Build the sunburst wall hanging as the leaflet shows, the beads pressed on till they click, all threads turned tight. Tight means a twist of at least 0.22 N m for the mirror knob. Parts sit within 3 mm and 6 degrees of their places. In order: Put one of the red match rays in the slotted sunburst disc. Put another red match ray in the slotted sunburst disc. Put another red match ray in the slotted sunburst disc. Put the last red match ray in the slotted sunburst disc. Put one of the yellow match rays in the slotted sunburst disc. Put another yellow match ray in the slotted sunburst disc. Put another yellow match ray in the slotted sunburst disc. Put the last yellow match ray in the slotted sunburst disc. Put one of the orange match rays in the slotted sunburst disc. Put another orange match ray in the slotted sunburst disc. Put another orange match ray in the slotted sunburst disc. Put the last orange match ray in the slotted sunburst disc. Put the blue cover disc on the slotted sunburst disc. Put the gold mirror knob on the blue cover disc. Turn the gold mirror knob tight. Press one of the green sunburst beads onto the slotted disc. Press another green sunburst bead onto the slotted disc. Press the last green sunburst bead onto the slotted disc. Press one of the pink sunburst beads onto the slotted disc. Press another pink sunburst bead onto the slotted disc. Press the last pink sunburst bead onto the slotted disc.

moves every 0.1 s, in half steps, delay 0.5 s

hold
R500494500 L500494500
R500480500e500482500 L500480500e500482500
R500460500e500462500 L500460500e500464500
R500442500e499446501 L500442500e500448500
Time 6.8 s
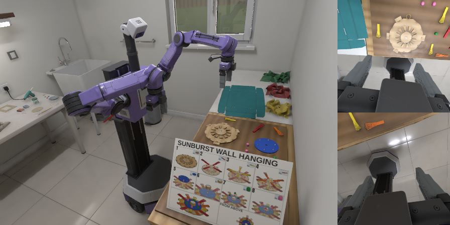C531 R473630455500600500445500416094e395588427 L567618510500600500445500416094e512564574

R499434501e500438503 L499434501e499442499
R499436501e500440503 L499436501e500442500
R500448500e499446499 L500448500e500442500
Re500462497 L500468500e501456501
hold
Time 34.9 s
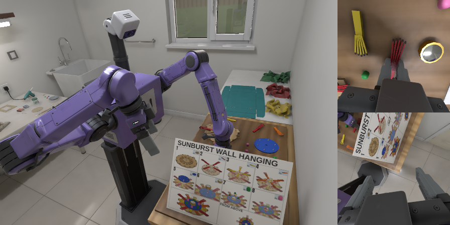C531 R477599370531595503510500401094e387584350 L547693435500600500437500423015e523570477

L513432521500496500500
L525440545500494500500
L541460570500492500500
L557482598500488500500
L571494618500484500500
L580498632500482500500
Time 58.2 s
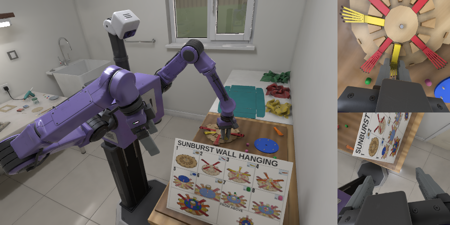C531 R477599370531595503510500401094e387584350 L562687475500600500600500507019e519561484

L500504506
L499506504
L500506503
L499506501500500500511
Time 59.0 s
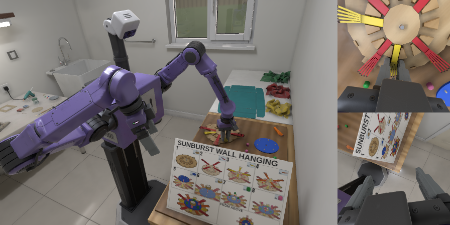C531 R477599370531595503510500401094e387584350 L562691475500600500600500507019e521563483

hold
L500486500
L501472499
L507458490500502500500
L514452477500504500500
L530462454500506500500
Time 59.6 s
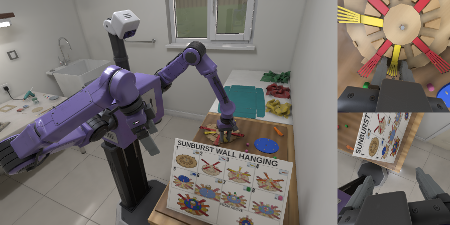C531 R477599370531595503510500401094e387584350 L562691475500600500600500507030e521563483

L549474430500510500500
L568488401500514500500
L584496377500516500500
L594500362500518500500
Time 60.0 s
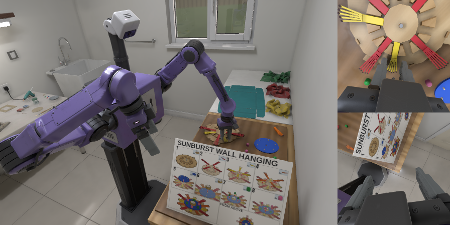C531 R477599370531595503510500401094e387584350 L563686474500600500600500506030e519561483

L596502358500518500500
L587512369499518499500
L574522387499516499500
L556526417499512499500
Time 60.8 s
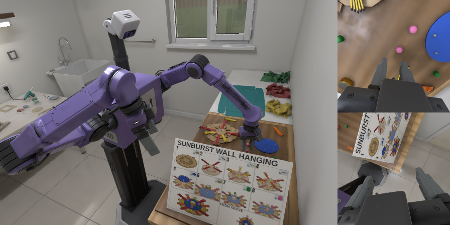C531 R477599370531595503510500401094e387584350 L585684440499600501600501490030e525580472

L501500499
L501500499
hold
hold
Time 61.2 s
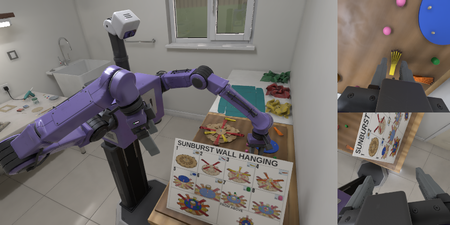C531 R477599370531595503510500401094e387584350 L590687433499600501599501487030e528589470

L500512500
L500524503
L500534503
L501536501
L500528500
L500518500500500500470
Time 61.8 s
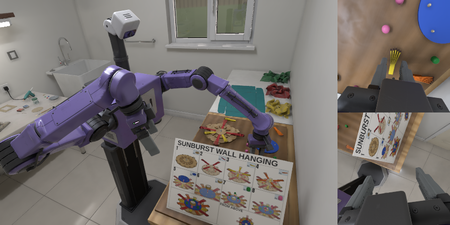C531 R477599370531595503510500401094e387584350 L591687433500600500599500487030e528590470

hold
hold
hold
hold
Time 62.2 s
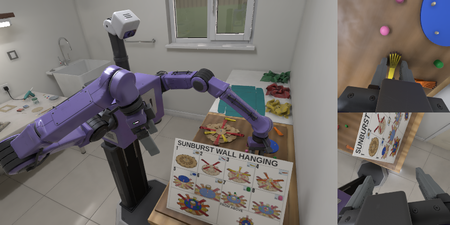C531 R477599370531595503510500401094e387584350 L591692433500600500599500487030e529592470

hold
L500490500
L499474501500502500500
L497448511500508500500
L496432527500518500500
L490440555500534500500
L485460585500552500500
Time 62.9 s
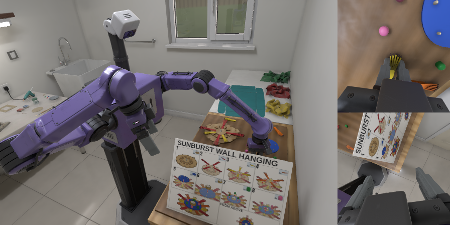C531 R477599370531595503510500401094e387584350 L591693433500600500599500487019e530594470

L481480620500572500500
L475492646500590500500
L471496664501602501500
L468498670501608501500e519430622
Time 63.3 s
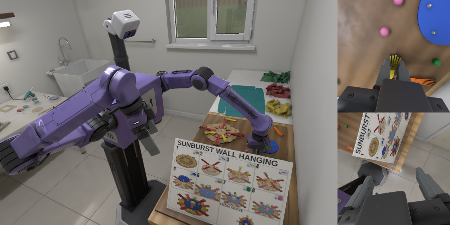C531 R477599370531595503510500401094e387584350 L590686435500600500598500482019e528586471

L468502672501610501500
L468506670501608501500
L471518653501598501500
L474526630501584501500
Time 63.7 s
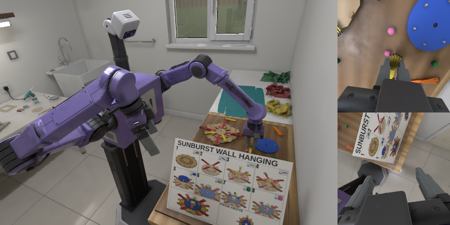C531 R477599370531595503511500401094e387584350 L588682453501600500585499447019e529573482

L480528596501564501500
L487524566501544501500
L493514538
L497508520500512500500
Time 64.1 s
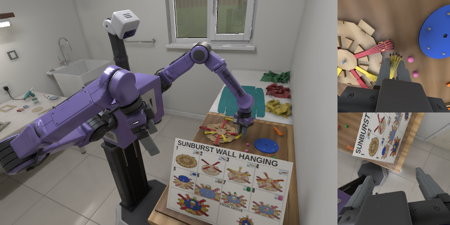C531 R477599370531595503511500401094e387584350 L584682476501600500549500413019e531566498

hold
hold
L500500500
hold
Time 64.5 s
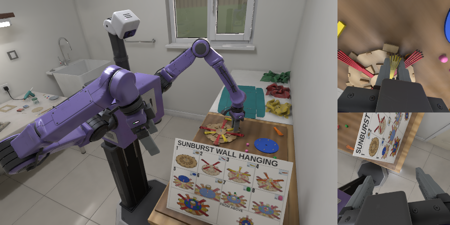C531 R477599370531595503511500401094e387584350 L581687494500600500510500401019e534565513

hold
L503508500500498500500
L503516500
L503518500
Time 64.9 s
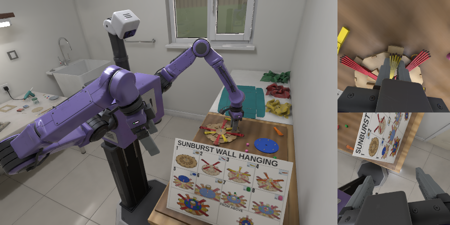C531 R477599370531595503510500401094e387584350 L581687496500600500507500400019e534565514

L500516500500498500500
L496510501
L492506500
L492506500
L494508500
hold
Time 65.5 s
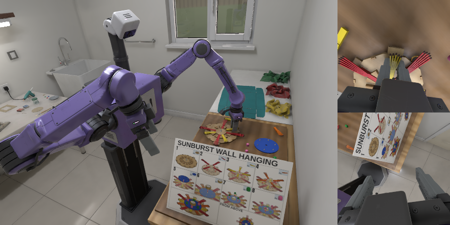C531 R477599370531595503510500401094e387584350 L581689496500600500508500400019e535566513

L500506500500500500511
hold
hold
L503500500
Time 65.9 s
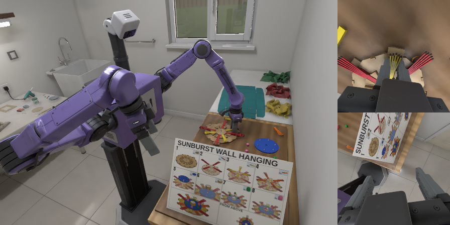C531 R477599370531595503510500401094e387584350 L580690496500600500508500400019e535567513

hold
hold
hold
L500486500
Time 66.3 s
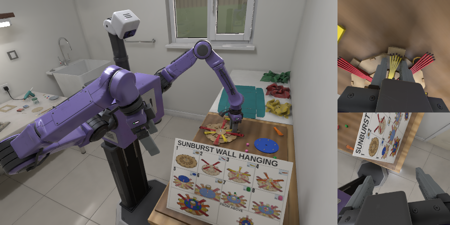C531 R477599370531595503510500401094e387584350 L580691496500600500508500400030e535567513

L499472501
L497456508500504500500
L493450521500508500500
L488460542500518500500
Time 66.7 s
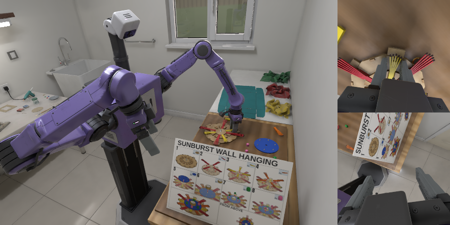C531 R477599370531595503510500401094e387584350 L580691496500600500508500400030e536567513

L483474565500526500500
L477488593500538500500
L472496614501546501500
L467498628501552501500
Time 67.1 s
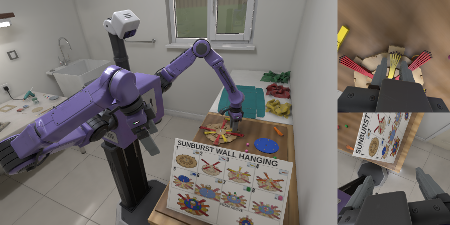C531 R477599370531595503510500401094e387584350 L580686497500600500507500400030e533564514

L465502630501554501500
L465510619500550500500e468506602
L470520600500542500500
L478522575500532500500
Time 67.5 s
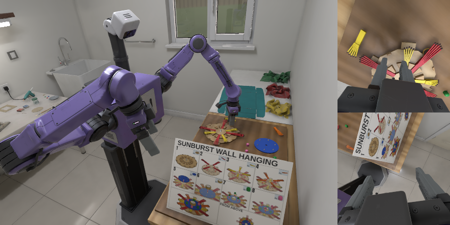C531 R477599370531595503511500401094e387584350 L577683509500600500490500401030e529560525

L486520551501522501500
L493514530
hold
hold
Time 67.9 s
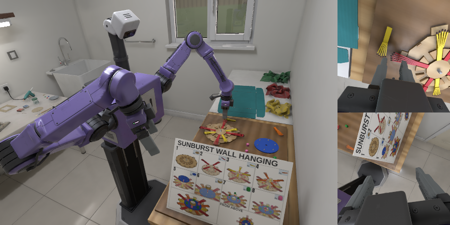C531 R477598370531595503511500401094e387584350 L572684528500600500464500407030e525561541

hold
hold
hold
L500510500500500500470
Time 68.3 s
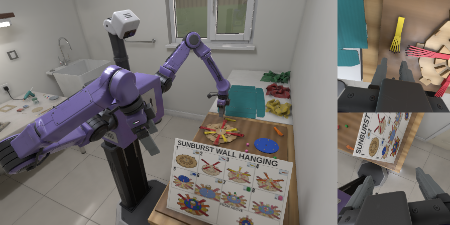C531 R477599370531595503510500401094e387584350 L571686534500600500455500411030e524562545

L500522500
L500532500
L500536500
L504530499
L507518496
L514508492
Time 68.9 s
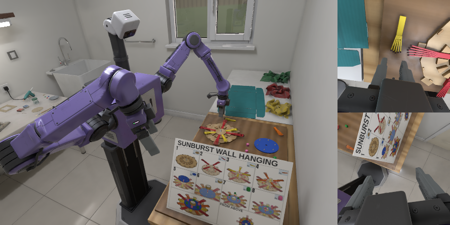C531 R477599370531595503510500401094e387584350 L571688534500600500455500411000e525563545

L520504489
L526502486
L528500486
L523500489
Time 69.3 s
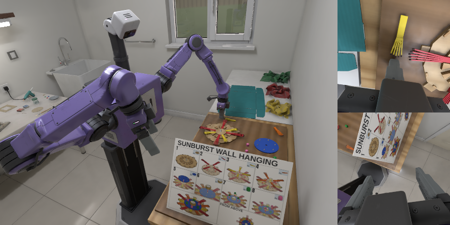C531 R477599370531595503510500401094e387584350 L571692534500600500455500411000e527566545

L517500492
hold
L504500499
hold
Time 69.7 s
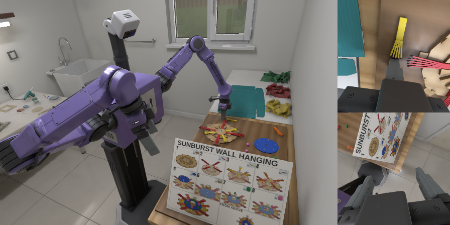C531 R477599370531595503510500401094e387584350 L574693532500600500455500411000e530568544

hold
hold
L500488500
L501476499
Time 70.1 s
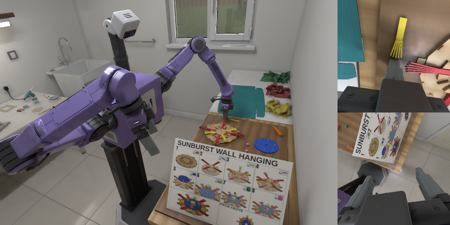C531 R477599370531595503510500401094e387584350 L576693531500600500455500411000e531569543

L507464496
L518462490500500500530
L538470482
L552482473
L552494473
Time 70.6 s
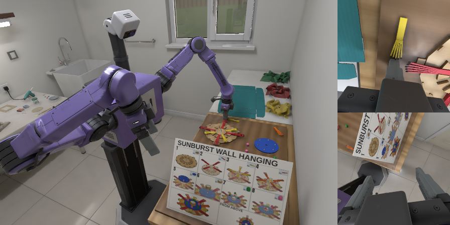C531 R477599370531595503510500401094e387584350 L577692531500600500455500411000e531569543

L541502479e520522494
L524504487
hold
L504500499
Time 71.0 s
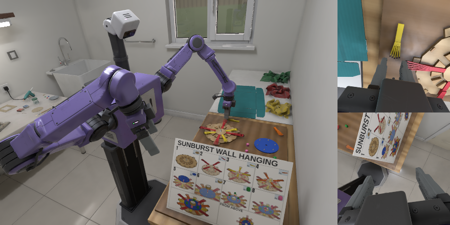C531 R477598370531595503510500401094e387584350 L581687529500600500455500411030e530567542

hold
hold
L501512499500498500500
L504526499
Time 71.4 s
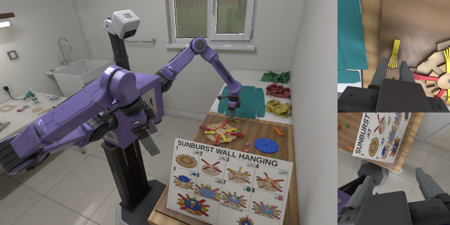C531 R477599370531595503510500401094e387584350 L586687526500600500455500411030e532570541

L504536499
L503536500500498500500
L500528500
L500516500499498499470
L499508499
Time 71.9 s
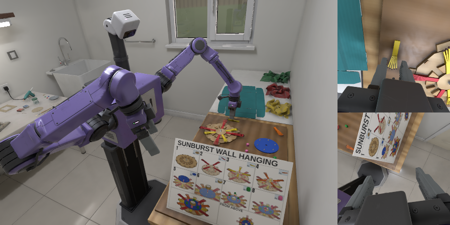C531 R477599370531595503510500401094e387584350 L586688526500600500455500411030e533571541

hold
L500502500500500500500
hold
hold
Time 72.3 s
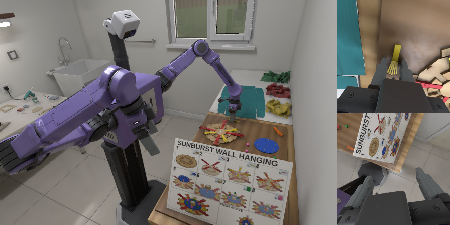C531 R477599370531595503510500401094e387584350 L587693526499600500456500410030e535574540

hold
L500488500
L499472499500502500500
L492448494500510500500
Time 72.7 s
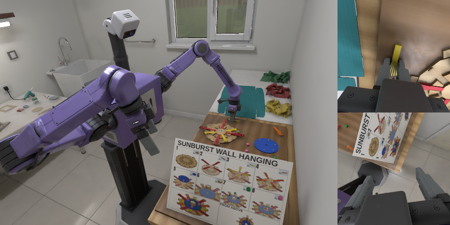C531 R477599370531595503510500401094e387584350 L587693526500600500456500410019e535574541

L479432490500522500500
L458440483500546500500
L435460471500570500500e455462525
L408482461501598501500e457470531
L393498451500616500500e459476532
